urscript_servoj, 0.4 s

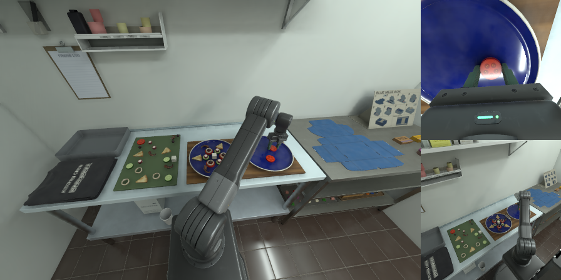R joints 42 70 43 0 68 -42, 537 -519 35, 0 0 -100, 0 -100 0, 49. Torso joints 520. Base. Head -7 42. Camera -85 -13 718, 74 -9 -67, -12 -99 0
servoj([0.7350, 1.2203, 0.7433, 0.0014, 1.1792, -0.7348])
rq_move(141)
set_torso([0.520])
set_base([0.000, 0.000, 0.0000])
set_head([-0.1204, 0.7330])

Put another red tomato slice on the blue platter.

servoj([0.7345, 1.2249, 0.7397, 0.0014, 1.1787, -0.7344])
rq_move(111)
set_head([-0.1180, 0.7329])
